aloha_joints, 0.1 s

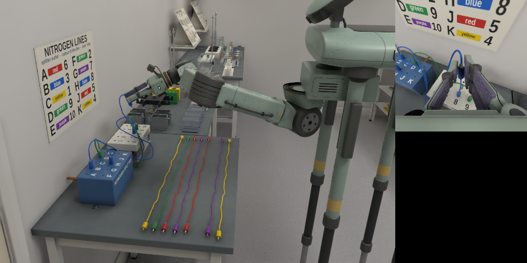R joints -31 110 89 108 -45 -93 78, 862 -121 1014, 85 31 -42, 37 -93 7, 12. Torso joints 596. Base. Camera 417 1201 1443, 12 -91 -38, -99 -14 1
[-0.540, 1.926, 1.559, 1.881, -0.783, -1.626, 1.366, 0.10, 0.596, 0.000, 0.000, 0.000]

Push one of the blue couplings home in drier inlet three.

[-0.602, 1.873, 1.621, 1.946, -0.508, -1.488, 1.382, 0.00, 0.596, 0.000, 0.000, 0.000]
